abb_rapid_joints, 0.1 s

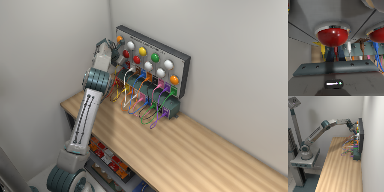R joints -20 45 32 64 -54 56 61, 693 374 165, 57 1 -82, 1 -100 0, 12. Torso joints 453. Base. Camera -45 -487 960, 54 50 -68, 69 -72 1
MoveAbsJ [-20.0,45.3,31.7,64.2,-53.5,55.9,61.4], vmax, fine, tool0;
g_MoveTo 12.3;
Set_torso [453.4];
Set_base [0.0,0.0,0.0];

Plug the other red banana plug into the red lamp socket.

MoveAbsJ [-20.0,45.4,30.9,64.1,-54.8,54.3,62.0], vmax, fine, tool0;
g_MoveTo 0.3;
Set_base [0.1,0.0,0.0];
